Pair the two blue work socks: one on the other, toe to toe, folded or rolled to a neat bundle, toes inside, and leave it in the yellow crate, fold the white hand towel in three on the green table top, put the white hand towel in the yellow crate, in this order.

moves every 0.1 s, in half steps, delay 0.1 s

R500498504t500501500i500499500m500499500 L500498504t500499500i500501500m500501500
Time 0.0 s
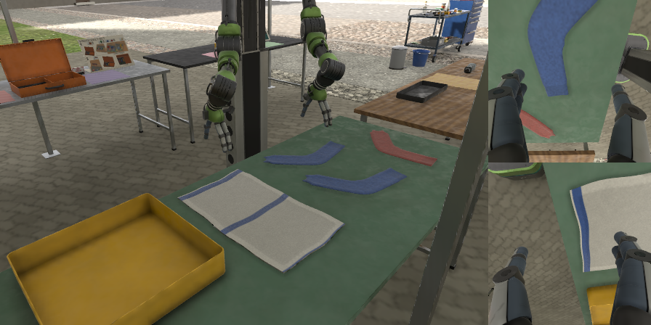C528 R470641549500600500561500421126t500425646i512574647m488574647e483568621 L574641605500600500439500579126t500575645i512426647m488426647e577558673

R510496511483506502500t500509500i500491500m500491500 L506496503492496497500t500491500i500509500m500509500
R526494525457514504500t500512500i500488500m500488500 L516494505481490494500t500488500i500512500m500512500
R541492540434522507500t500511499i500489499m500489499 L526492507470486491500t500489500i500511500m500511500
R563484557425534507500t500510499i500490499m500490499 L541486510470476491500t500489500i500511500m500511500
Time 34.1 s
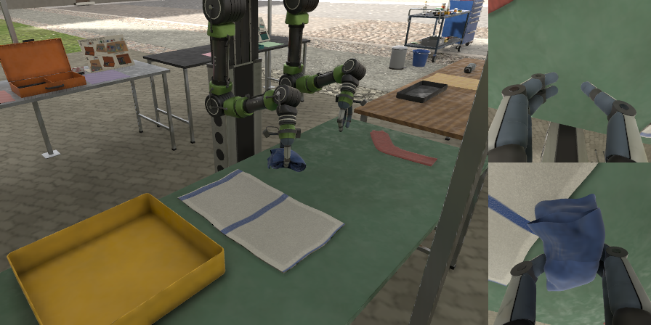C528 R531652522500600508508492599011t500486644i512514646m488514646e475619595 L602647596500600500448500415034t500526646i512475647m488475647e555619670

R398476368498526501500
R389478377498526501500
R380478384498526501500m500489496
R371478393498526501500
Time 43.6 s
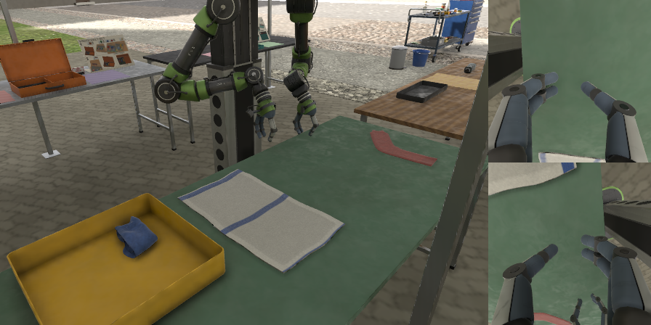C528 R518647574500600500443500582035t500473646i512525647m488525646e423599588 L566662619500600500578500437034t500526646i512475647m488475647e572605714

hold
B500496500
B499488500
B498478500
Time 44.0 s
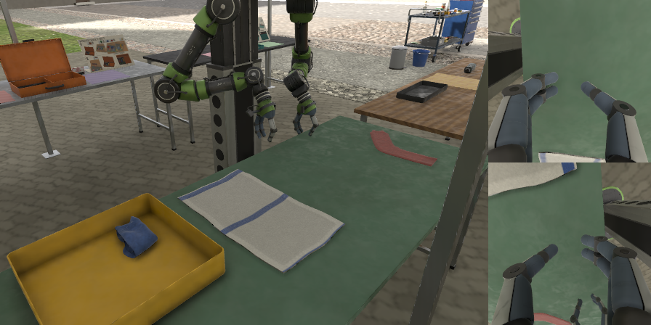C528 R518647573500600500443500582035t500473646i512525647m488525646e421599586 L565662618500600500578500437034t500526646i512475647m488475647e571605712

B498468500
B497459499
B496452499
B496446499
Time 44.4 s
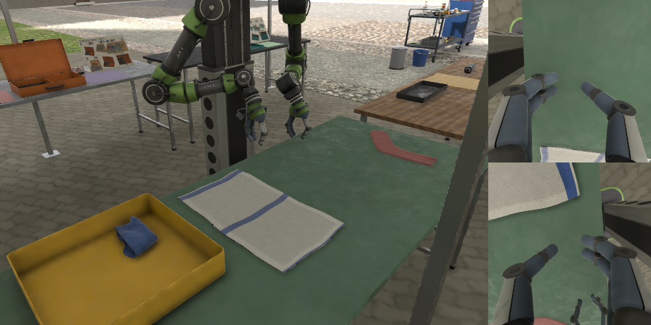C528 R504647562500600500443500582035t500473646i512525647m488525646e408598577 L552662607500600500577500437034t500526646i512475647m488475647e558605701

B496440500
B495436500
B495434500
B495433499
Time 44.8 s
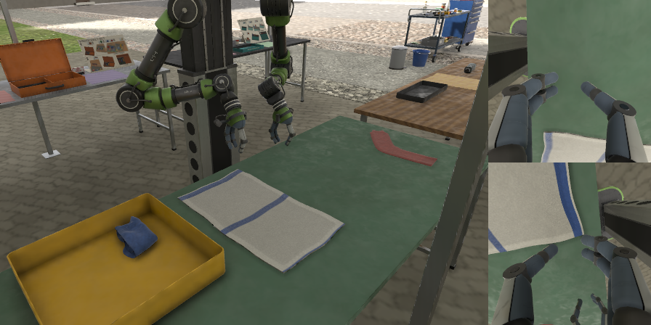C528 R484647545500600500443500582035t500473646i512525647m488525646e388599559 L532662589500600500578500437034t500526646i512475647m488475647e538605684

B495433499
B495434499
B495437499
B496441500
